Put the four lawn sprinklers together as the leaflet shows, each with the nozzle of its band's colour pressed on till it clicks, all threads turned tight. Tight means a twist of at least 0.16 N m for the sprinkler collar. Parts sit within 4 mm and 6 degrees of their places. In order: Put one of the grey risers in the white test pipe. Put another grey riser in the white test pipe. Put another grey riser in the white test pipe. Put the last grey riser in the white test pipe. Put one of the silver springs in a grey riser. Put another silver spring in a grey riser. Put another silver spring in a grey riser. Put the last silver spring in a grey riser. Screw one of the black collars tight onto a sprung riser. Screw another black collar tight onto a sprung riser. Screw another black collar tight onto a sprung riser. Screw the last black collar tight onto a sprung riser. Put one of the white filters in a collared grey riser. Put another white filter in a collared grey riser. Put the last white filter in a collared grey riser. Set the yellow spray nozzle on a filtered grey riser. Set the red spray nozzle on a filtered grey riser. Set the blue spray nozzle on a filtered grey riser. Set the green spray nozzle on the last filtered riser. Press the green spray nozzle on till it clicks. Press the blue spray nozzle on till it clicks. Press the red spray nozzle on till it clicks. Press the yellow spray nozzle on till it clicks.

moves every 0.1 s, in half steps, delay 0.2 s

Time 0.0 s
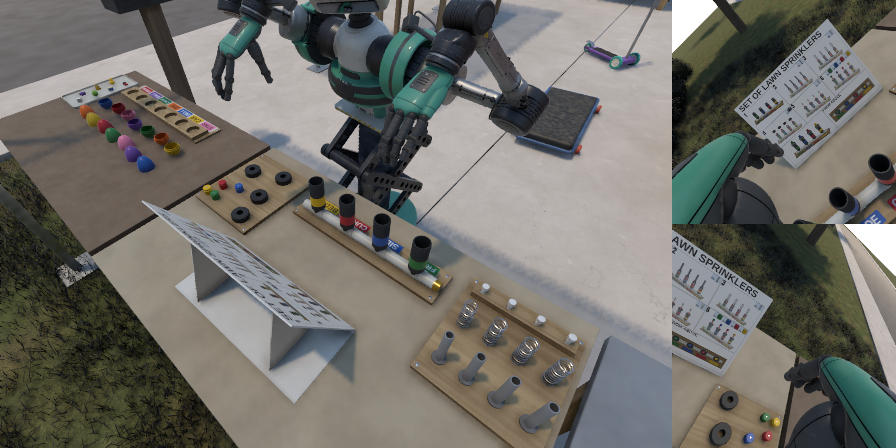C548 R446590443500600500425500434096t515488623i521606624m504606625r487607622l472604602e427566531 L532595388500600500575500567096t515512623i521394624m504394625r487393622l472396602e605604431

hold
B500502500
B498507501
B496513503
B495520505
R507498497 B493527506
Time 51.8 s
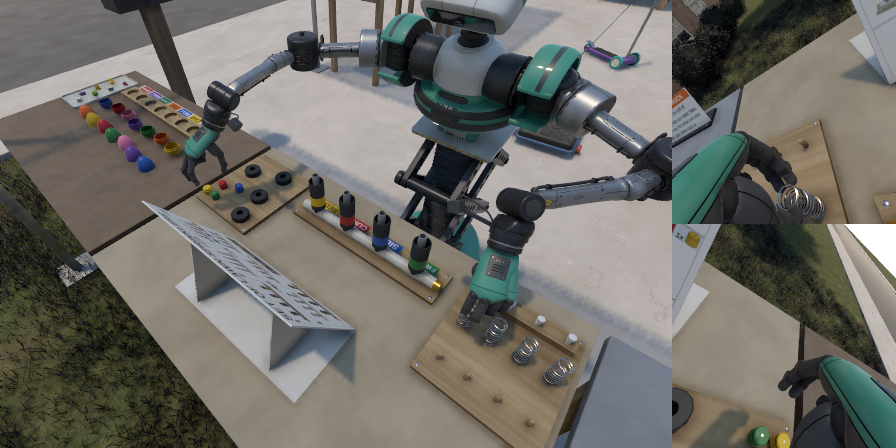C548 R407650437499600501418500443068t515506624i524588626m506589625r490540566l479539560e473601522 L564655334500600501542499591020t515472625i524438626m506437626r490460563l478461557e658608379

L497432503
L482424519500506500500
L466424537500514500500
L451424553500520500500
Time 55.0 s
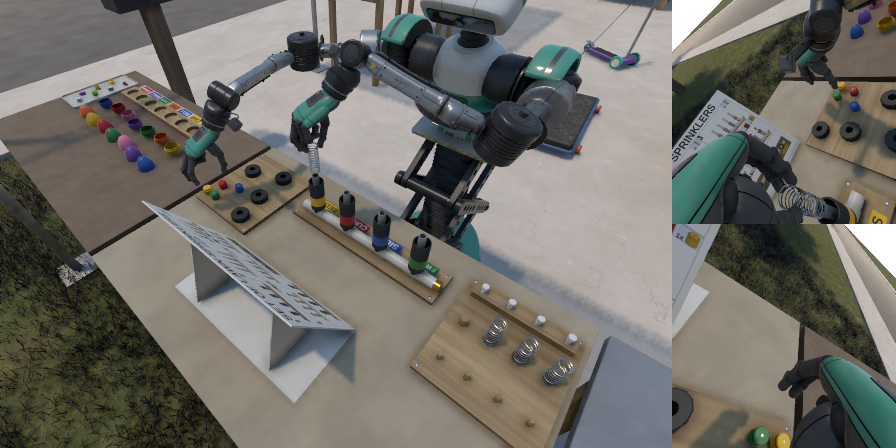C548 R407650437499600501418500443068t515506624i524588626m506589625r490540566l479539560e473601522 L483616420500600501596500526019t515472625i524438626m506437626r490459561l479460555e580594390

L500532500
L501548501e509518492
L501560501
L501572501
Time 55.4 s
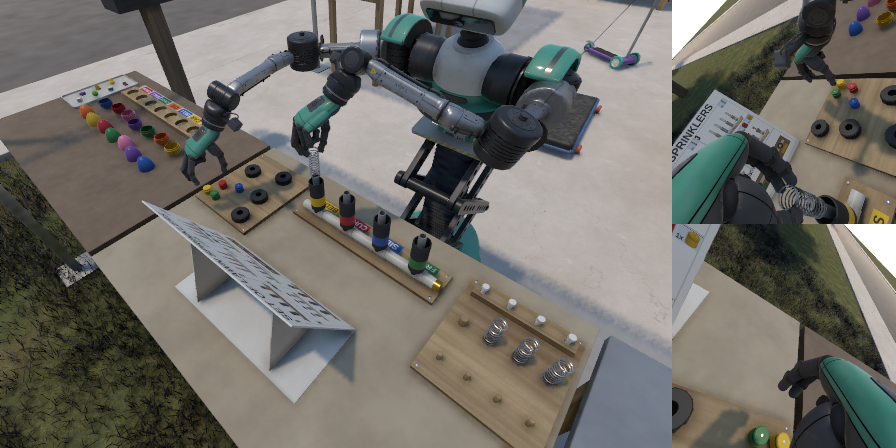C548 R407650437499600501418500443068t515506624i524588626m506589625r490540566l479539560e473601522 L483621421499600498597501525020t515473625i524438626m507437626r490459560l479460554e581597389

L501576501
L500564500
L500546500
L500522500
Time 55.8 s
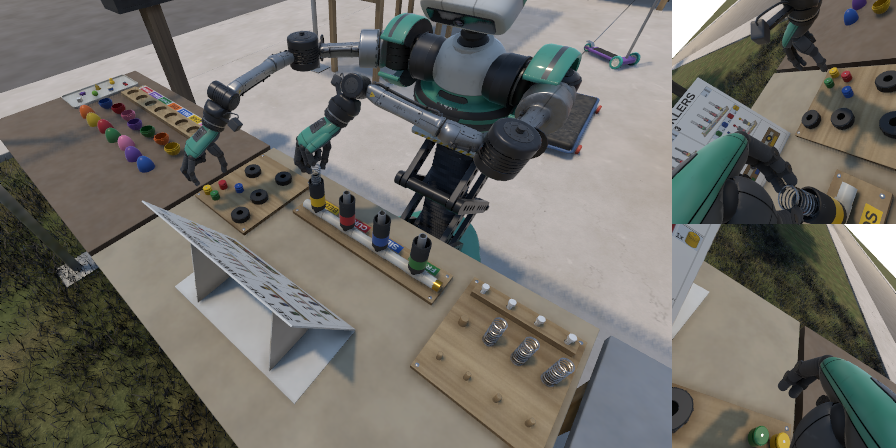C548 R407650437499600501418500443068t515506624i524588626m506589625r490540566l479539560e473601522 L483636421499600498597501526020t515473625i524439626m507437626r490458560l479460554e582604388

hold
L503500500
hold
hold
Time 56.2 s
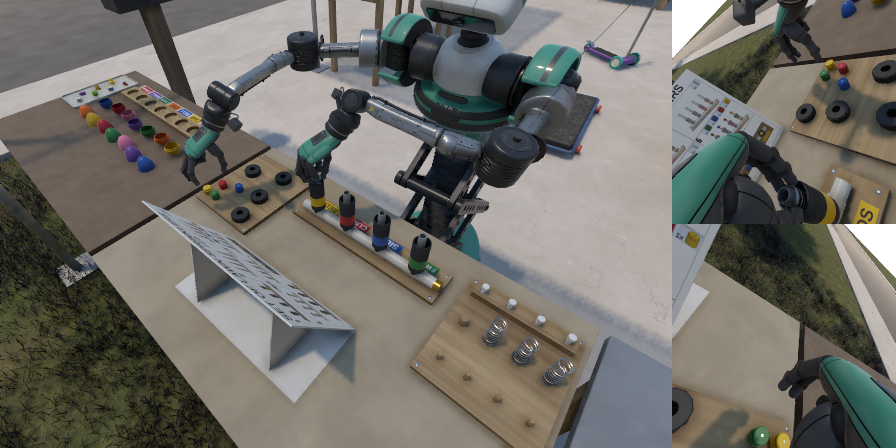C548 R407650437499600501418500443068t515506624i524588626m506589625r490540566l479539560e473600522 L483640421499600498597501526020t515473625i524439626m507437626r490458560l479460554e583606388

L500496500t501494499i500502500m500503499
Lt500498500i500501500m500501500
Lt500501500i500499500m500499500
L500496500t500501500m500499500
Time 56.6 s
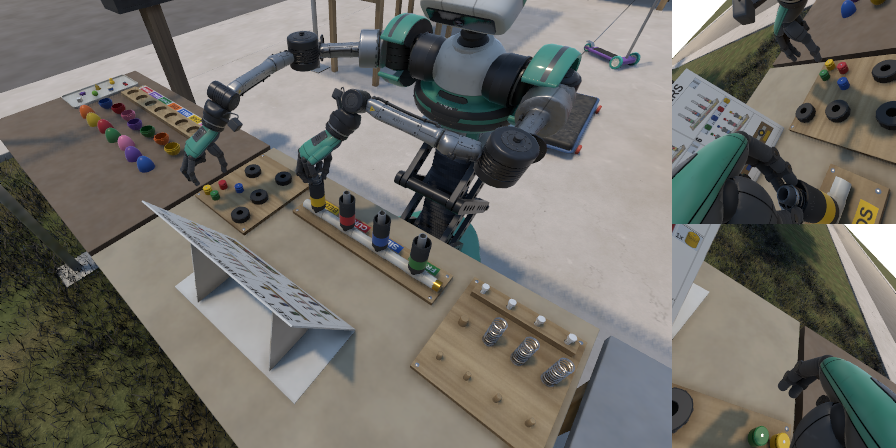C548 R407650437499600501418500443068t515506624i524588626m506589625r490540566l479539560e473600522 L483640421499600499597501526020t515473625i524438626m507437626r490458560l479460554e583605388

L500482500t500502500i500498500m500498500
L500466500t500502500i500497500m500497500
L501452501t500505500i500493500m500494500r500500501l500500501e496470501
L506446497500498500500t500508499i500489499m500490499r500500502l500500502
